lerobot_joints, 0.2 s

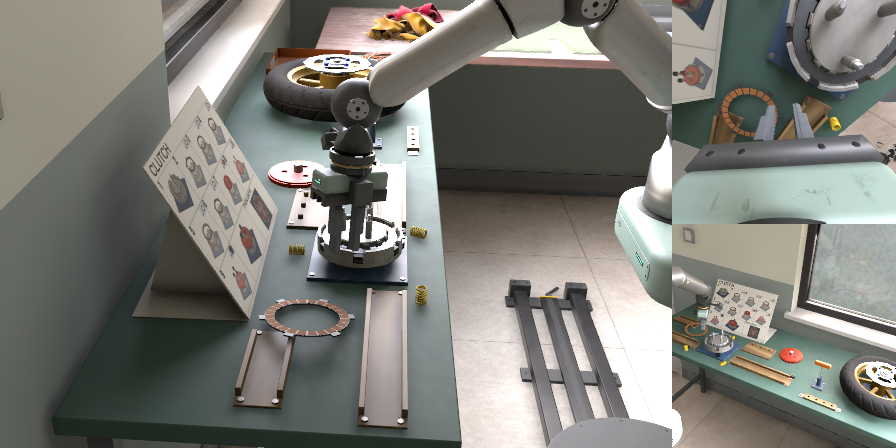R joints -29 46 -17 79 22 53 63, 638 220 92, 6 12 -99, -84 -52 -11, 24. Torso joints 487. Base. Camera 586 1380 700, 5 -90 -44, -100 -6 2
{"j1.pos": -28.7, "j2.pos": 45.9, "j3.pos": -16.8, "j4.pos": 78.6, "j5.pos": 22.0, "j6.pos": 53.5, "j7.pos": 62.6, "grip.pos": 22, "t1.pos": 487.2, "forward.pos": 0.0, "left.pos": 0.0, "turn_left.pos": 0.0}

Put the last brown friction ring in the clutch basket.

{"j1.pos": -34.7, "j2.pos": 48.8, "j3.pos": -22.4, "j4.pos": 76.0, "j5.pos": 27.8, "j6.pos": 55.2, "j7.pos": 83.4, "grip.pos": 22, "t1.pos": 487.2, "forward.pos": 0.0, "left.pos": 0.2, "turn_left.pos": 0.0}
